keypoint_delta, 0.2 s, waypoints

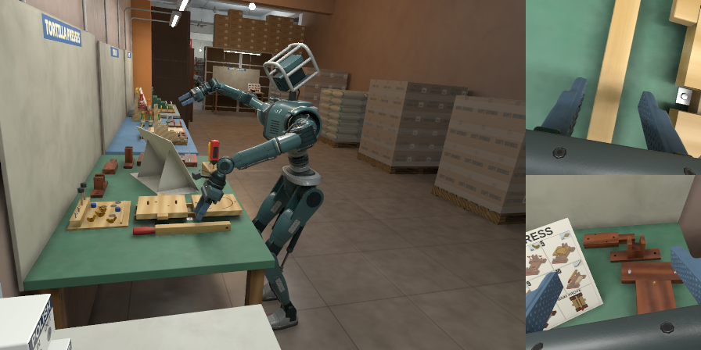R -450 191 1985, -83 49 -26, -36 -13 92, 110. L -197 514 1155, -43 89 -12, -29 -1 96, 54. Base. Camera 1387, 2 29 96, 100 -8 0

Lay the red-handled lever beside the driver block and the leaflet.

R500500500 L487522496501501499501500499
